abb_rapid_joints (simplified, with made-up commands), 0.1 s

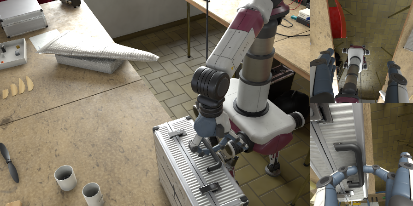R joints 103 14 -54 62 -117 61 28, 549 -600 276, 10 -1 -99, 8 100 0, 9, tips 0 -17 128, 23 94 136, 0 9 130, -23 94 136. L joints 113 4 87 84 113 91 -11, 454 -73 487, 0 0 -100, 0 -100 0, 126, tips 0 76 145, 23 -74 147, 0 -74 147, -23 -74 147. Torso joints 338. Camera 1023 -926 948, -72 26 -64, 40 91 -9
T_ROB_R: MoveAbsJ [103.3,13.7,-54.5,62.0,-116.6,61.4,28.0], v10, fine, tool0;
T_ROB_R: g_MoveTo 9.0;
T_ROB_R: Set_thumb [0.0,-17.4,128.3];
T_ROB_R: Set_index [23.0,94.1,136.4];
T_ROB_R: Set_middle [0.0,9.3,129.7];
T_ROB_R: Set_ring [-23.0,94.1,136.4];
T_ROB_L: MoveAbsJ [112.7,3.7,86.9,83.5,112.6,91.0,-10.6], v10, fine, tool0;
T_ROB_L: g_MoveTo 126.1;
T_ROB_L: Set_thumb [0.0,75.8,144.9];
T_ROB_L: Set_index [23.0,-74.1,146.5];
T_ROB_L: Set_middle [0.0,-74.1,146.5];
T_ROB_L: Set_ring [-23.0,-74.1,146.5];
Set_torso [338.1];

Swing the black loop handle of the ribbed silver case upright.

T_ROB_R: MoveAbsJ [103.4,13.7,-54.5,62.1,-116.6,61.4,28.0], v10, fine, tool0;
T_ROB_R: g_MoveTo 0.0;
T_ROB_R: Set_thumb [0.0,-13.0,125.7];
T_ROB_R: Set_index [23.0,89.1,139.4];
T_ROB_R: Set_middle [0.0,3.0,125.8];
T_ROB_R: Set_ring [-23.0,89.1,139.4];
